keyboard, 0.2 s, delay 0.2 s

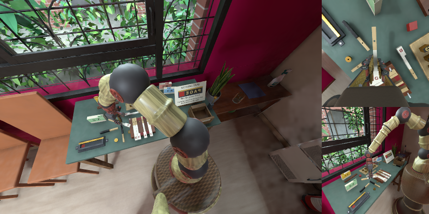R -315 818 389, 0 100 0, 31 0 95, 12. Base. Camera 905, 0 84 54, 100 -1 0

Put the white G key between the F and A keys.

> d45 r9 s9 e14 x4
